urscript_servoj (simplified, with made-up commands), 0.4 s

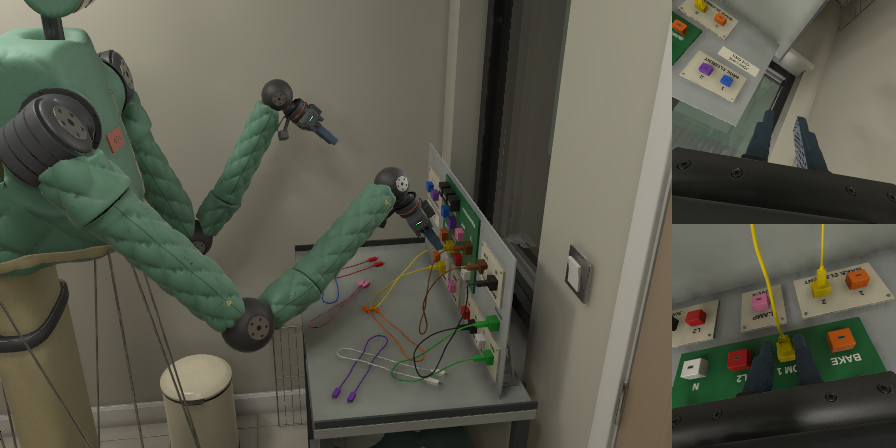R joints 35 2 -36 89 2 -87 36, 900 52 191, 58 0 -82, 0 100 0, 23. L joints 14 11 14 136 12 -104 17, 664 403 366, 72 8 -69, -30 93 -20, 24. Torso joints 914. Base. Camera 501 -1434 983, 8 90 -44, 99 -10 -2
right: servoj([0.6186, 0.0401, -0.6294, 1.5550, 0.0290, -1.5250, 0.6250])
right: rq_move(203)
left: servoj([0.2369, 0.1903, 0.2514, 2.3668, 0.2178, -1.8163, 0.3054])
left: rq_move(198)
set_torso([0.914])
set_base([0.000, 0.000, 0.0000])

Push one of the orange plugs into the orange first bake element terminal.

right: servoj([0.5548, 0.1409, -0.6478, 1.7512, 0.2034, -1.5365, 0.4429])
left: servoj([0.2385, 0.1903, 0.2494, 2.3669, 0.2163, -1.8179, 0.3061])
set_base([0.000, 0.000, 0.0002])
